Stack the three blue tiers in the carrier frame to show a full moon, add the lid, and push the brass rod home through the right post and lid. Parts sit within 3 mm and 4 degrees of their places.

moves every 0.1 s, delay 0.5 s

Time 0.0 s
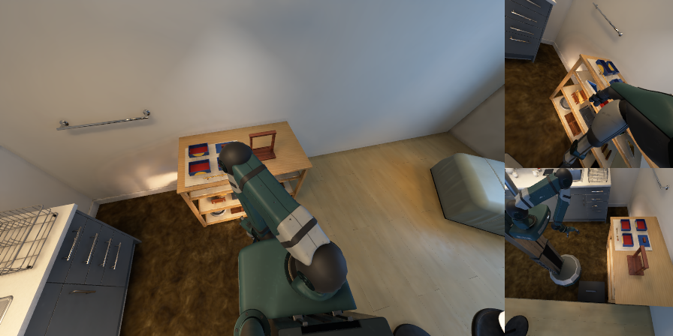C553 R497725316500600500436500577096t515488623i521606624m504606625e492594329 E495553

hold
B500500498
B500500495
B499500489
B499500482
B498500475
B498500470
B498500465
R501500500 B498500460
B497500454
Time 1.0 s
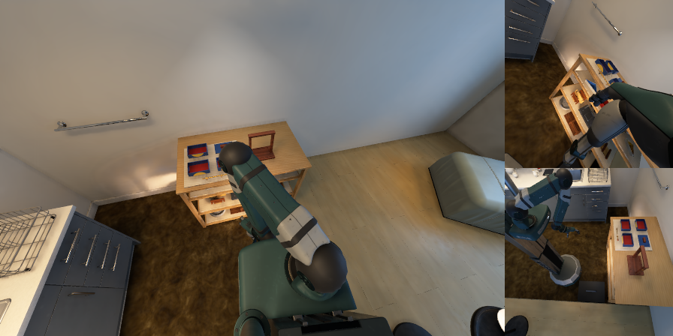C553 R497725316500600500436500577096t515488623i521606624m504606625e492594329 E495553

B496500449
B496500445
B496500440
B496500435
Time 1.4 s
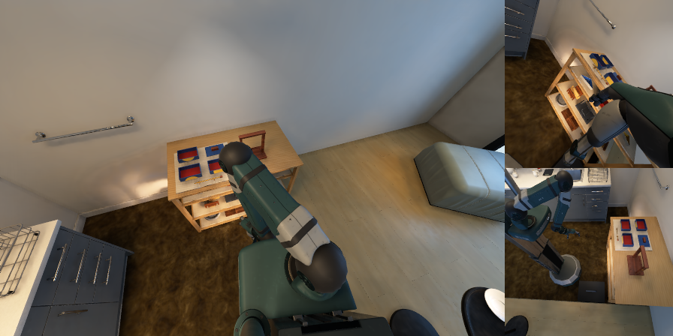C553 R497725316500600500436500577096t515488623i521606624m504606625e492594329 E495553

B496500431
B495500428
B495500424
B494500421
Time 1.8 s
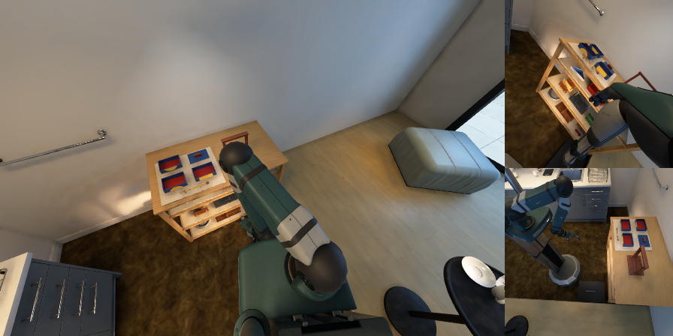C553 R498725316500600500436500577096t515488623i521606624m504606625e492595329 E495553

B495500418
R501500501 B494500416
B494500413
B494500412
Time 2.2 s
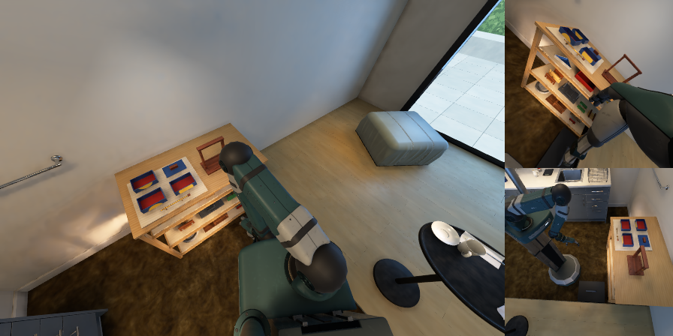C553 R498725316500600500436500577096t515488623i521606624m504606625e492595329 E495553

B494501410
B494501409
B494501408
B494501409
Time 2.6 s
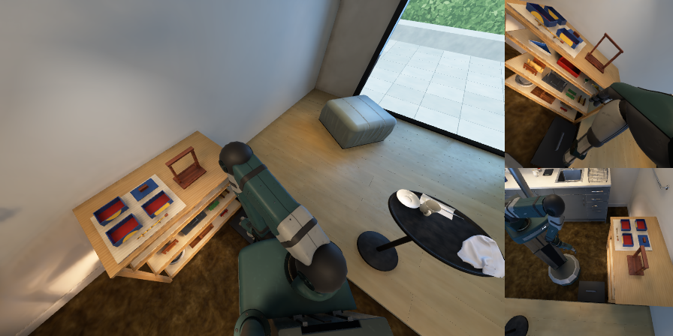C553 R498725316500600500436500577096t515488623i521606624m504606625e492595329 E495553

B494501410
B494501411
B494501411
B494501412
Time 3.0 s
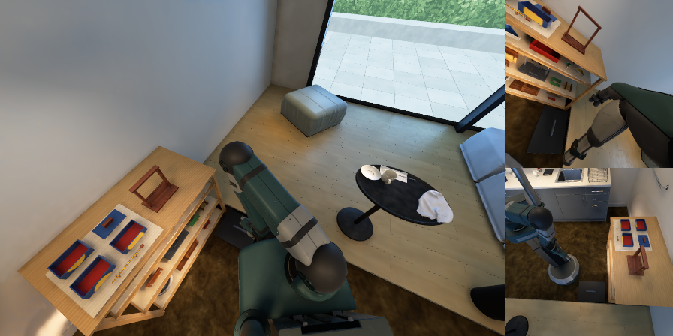C553 R498725316500600500436500577096t515488623i521606624m504606625e492595329 E495553

B495501415
B495501418
B495501420
B495501422
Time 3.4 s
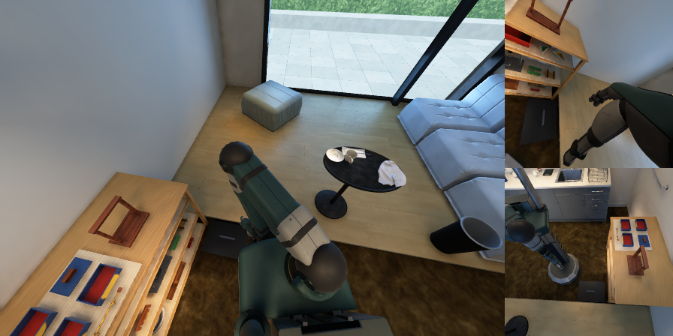C553 R498725316500600500436500577096t515488623i521606624m504606625e492595329 E495553

B495501426
R500500500 B495501431
B496500434
B496500438
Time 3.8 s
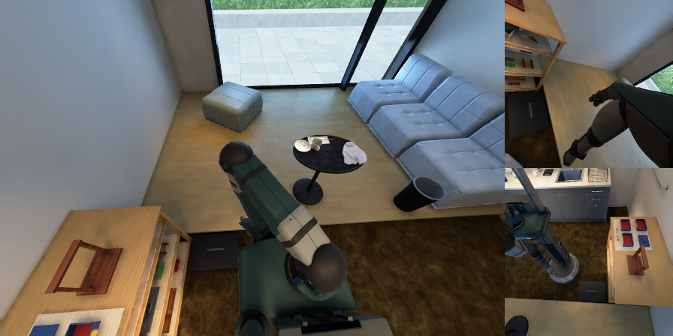C553 R498725316500600500436500577096t515488623i521606624m504606625e492595329 E495553

B496500442
B496500447
B497500452
B498500458
